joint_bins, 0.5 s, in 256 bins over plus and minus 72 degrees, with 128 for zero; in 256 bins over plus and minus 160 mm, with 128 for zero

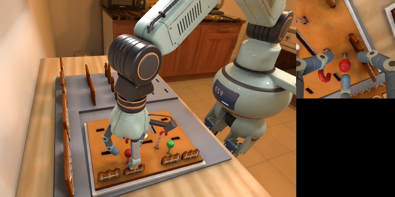R joints -20 56 64 -2 54 -8, 603 218 71, 1 0 -100, 88 48 1, 46, tips 0 -31 147, 27 15 146, -27 15 147. Torso joints 311. Base. Camera 706 514 447, -36 -75 -55, -92 37 10

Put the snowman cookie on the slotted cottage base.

131 118 133 130 133 127 84 128 128 128 128 128 128 128 128 128 128 128 128 128
